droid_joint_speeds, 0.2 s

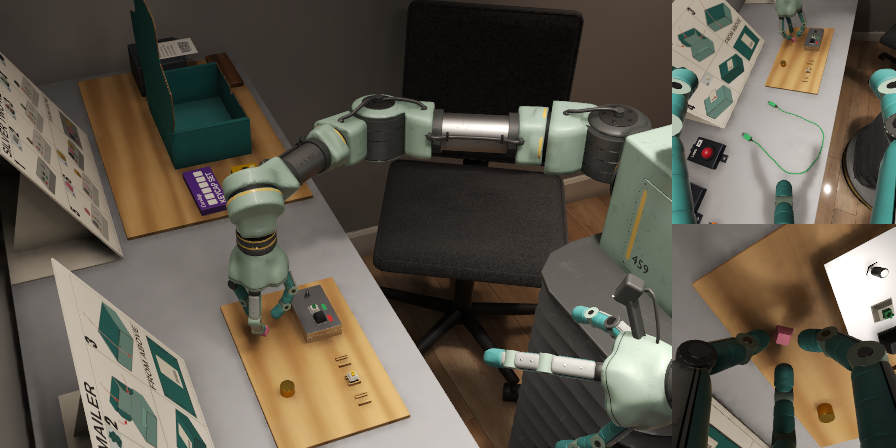R joints 86 38 -82 70 -133 116 52, 600 -299 45, -1 0 -100, -51 86 0, 29, tips 0 -23 147, 19 11 146, -19 11 146. L joints 74 50 -19 116 -108 111 -107, 439 185 344, 33 -76 -56, -82 -53 23, 142, tips 0 82 147, 71 -41 147, -71 -41 147. Torso joints 254. Base. Camera 887 660 1040, -31 -71 -63, -92 39 0

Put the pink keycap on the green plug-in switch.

[-0.10, -0.01, 0.02, -0.03, -0.01, -0.11, 0.03, 0.80, 0.000, 0.000, 0.000, 0.000, 0.000, 0.000, 0.000, 0.000, 0.000, 0.00, 0.00, 0.00, 0.00, 0.00, 0.00, 0.00, 0.00, 0.000, 0.000, 0.000, 0.000, 0.000, 0.000, 0.000, 0.000, 0.000, 0.000, 0.000, 0.000, 0.00]
